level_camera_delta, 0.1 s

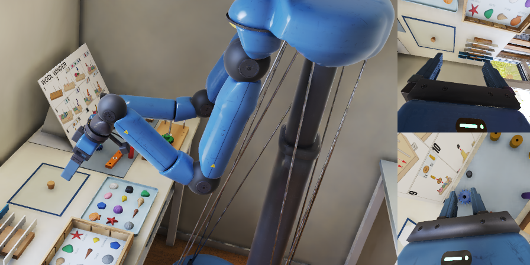R -235 1004 1621, -26 85 47, 88 0 48, 33. L -223 823 1154, -42 90 9, -20 0 -98, 94. Base. Camera 1071, 8 50 86, 99 -15 0

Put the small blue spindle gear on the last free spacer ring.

R500514500500500500500 L500500500 B500500500
